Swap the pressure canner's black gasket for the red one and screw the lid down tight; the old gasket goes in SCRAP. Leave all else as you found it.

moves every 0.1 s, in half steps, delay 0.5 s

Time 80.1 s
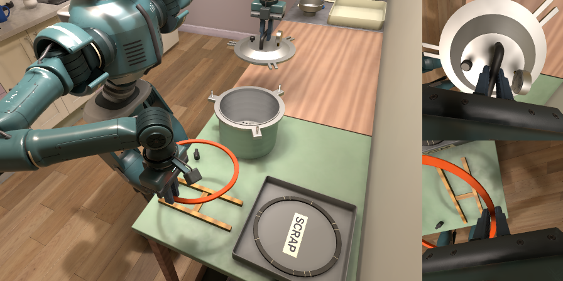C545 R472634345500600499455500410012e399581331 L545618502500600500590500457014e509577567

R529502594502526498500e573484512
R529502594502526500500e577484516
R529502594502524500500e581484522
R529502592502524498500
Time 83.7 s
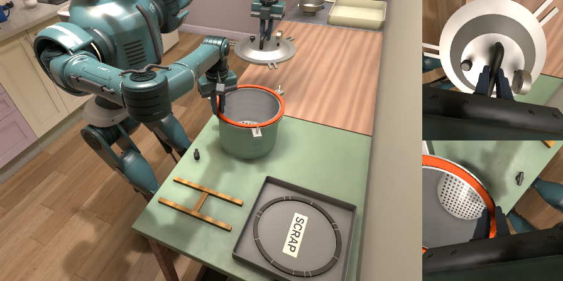C545 R499643427500600500406500467012e466578361 L545618502500600500590500457014e509577567

R500494498
R500484500
R500468500
R498448500
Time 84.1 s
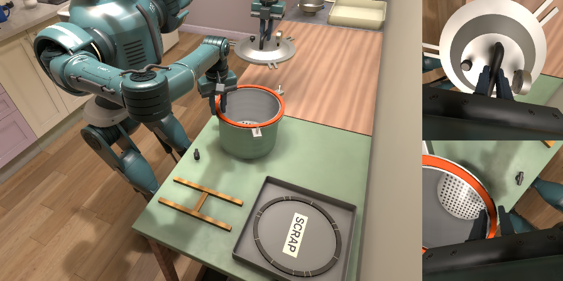C545 R499643428500600500406500467018e466578361 L545618502500600500590500457014e509577567

R498440498
R496450498
R498468498
R500486500
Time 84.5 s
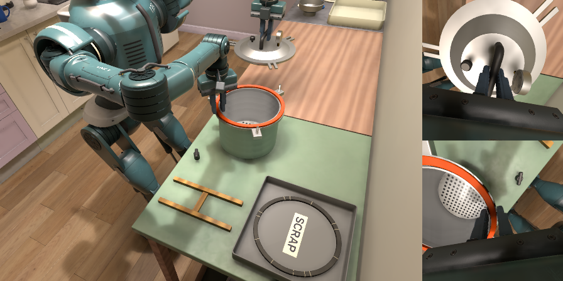C545 R499640427500600500406500467018e466576361 L545618502500600500590500457014e509577567

hold
hold
hold
R488502493500482500505
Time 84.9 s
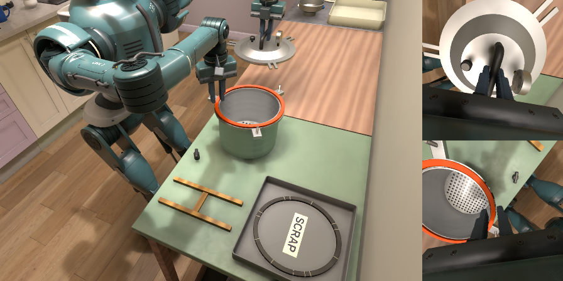C545 R499629427500600500406500467018e465571360 L545618502500600500590500457014e509577567

R475504485500458500514 L498494498
R459506474500428500500e474506469 L495494484
R448510465500404502514e464506460 L488494463
R442516461500394502500 L479494435
R442524463500394502509 L475492413
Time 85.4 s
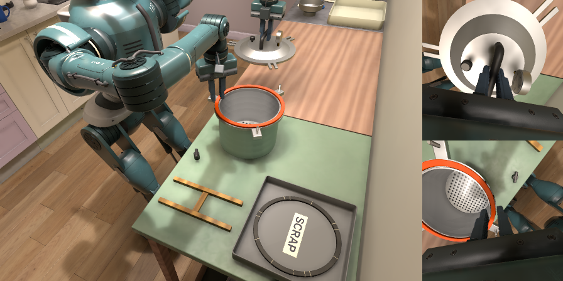C545 R499629427500600500406500466018e464571360 L545618502500600500590500457014e509577567

R446546465500402502500 L471492398
R454572470500416502500 L469494394e548476424
R471594482500446500500 L469496394e544476416
R490604493500478500500 L469494396e539476414
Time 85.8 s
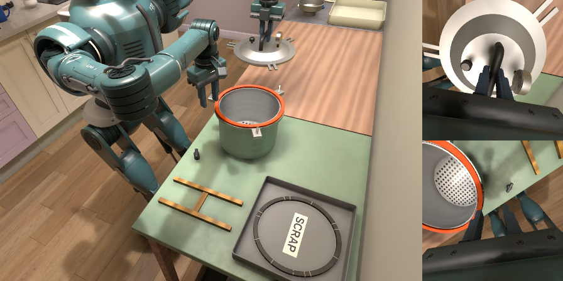C545 R490631421500600500440500420043e457574351 L543618497500600500590500457014e513576562

R498608500 L469494396e535482406
R500602500 L469494394e529482403
R500578500 L467494396e521484401
R500550500 L469496400e513484403
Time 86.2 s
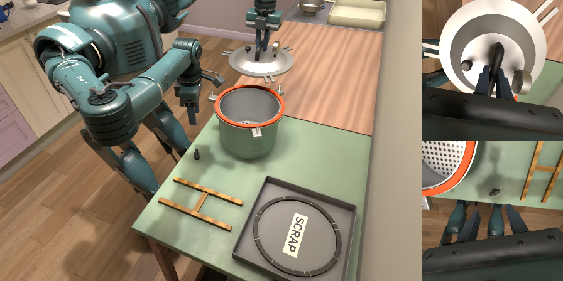C545 R479643414500600500502500400050e450583345 L536617475500600500590500457014e523571546

R500524500 L475506413
L480516431
L490524463
L497526490
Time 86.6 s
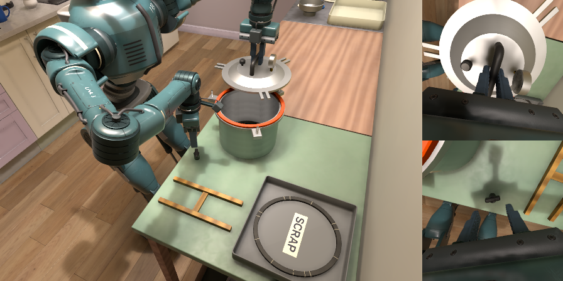C545 R479665414499600500507500400050e451595346 L530618453500600500590501457014e529568525

L502514502
hold
R498500500 L500494502500500498500
hold
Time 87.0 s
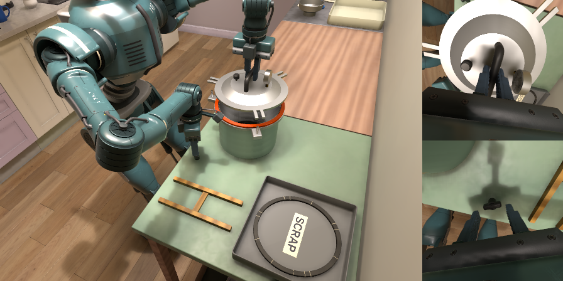C545 R479670414500600500507500400050e451597346 L524621435500600500590500457014e530569510

hold
L500494500
L500498500
L498502500
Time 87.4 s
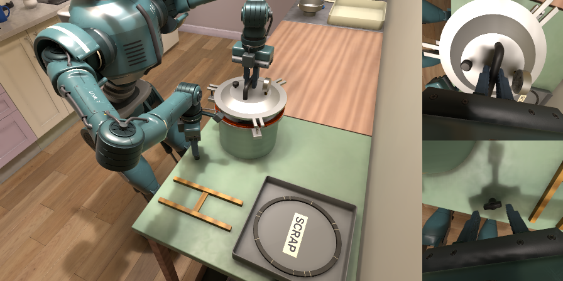C545 R479670414500600500507500400050e451596346 L524624435500600500590500457014e531570510

L498506500
L500506500
L500506500
L500504500
L498504500
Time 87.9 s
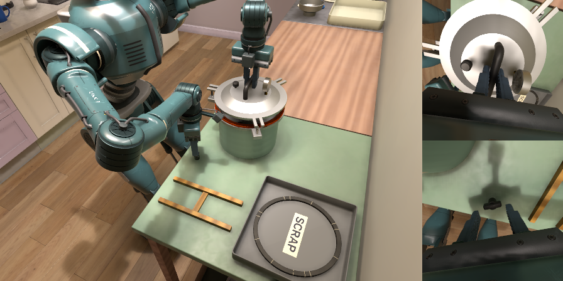C545 R479670414500600500507500400050e451597346 L524625435500600500590500457014e531570510

L498506500
L500506500
L500506500
L500506500
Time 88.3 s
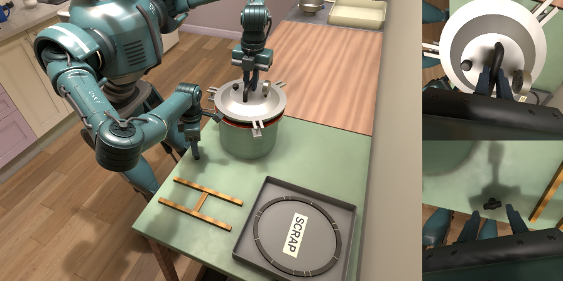C545 R479670414500600500507500400050e451597346 L524627435500600500590500457014e531571510

L498504500
L500504500
L500504500
L500494500
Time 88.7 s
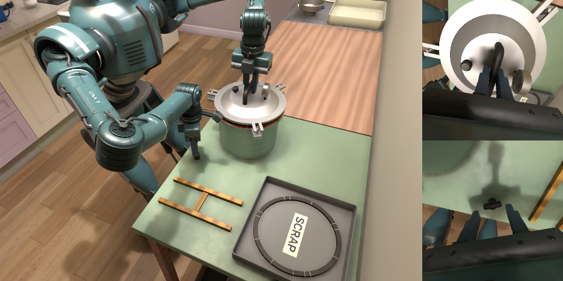C545 R479670414500600500507500400050e451597346 L524630435500600500590500457014e531573510

hold
hold
hold
hold
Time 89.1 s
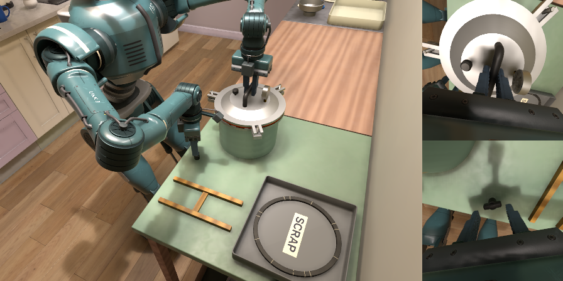C545 R478670414500600500507500400050e451596346 L524631435500600500590500457014e531573510

hold
L500498500
L500504500500500500518
L500506500
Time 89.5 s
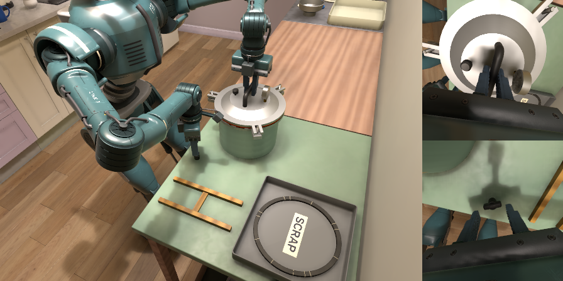C545 R479670414500600500507500400050e451597346 L524631435500600500590500457014e531573510

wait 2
L498498502
L498486502
L500472500
L500460500
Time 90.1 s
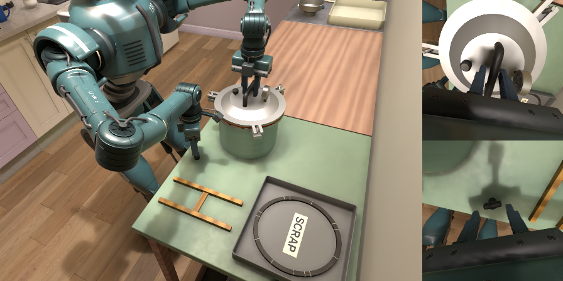C545 R479670414500600500507500400050e451597346 L524632435500600500590500457032e531574510

L502452500500502500503
L514450509500508500500
L529456520500514500503
L554474537500528500500
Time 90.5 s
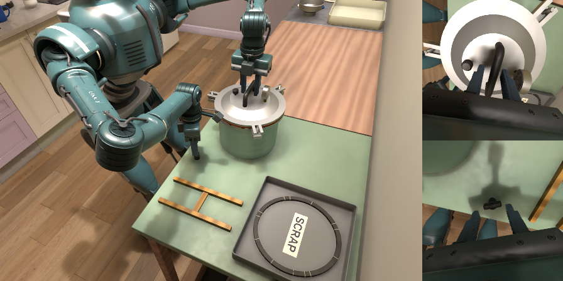C545 R478670414500600500507500400050e451597346 L524629435500600500590500457032e531573510

R500502500 L575492552500542502505e498502548
R502510500500502500500 L585502560500546502500
R502520500500504500500 L585504560500546500503
R500534500500504500500 L573522552500540498500
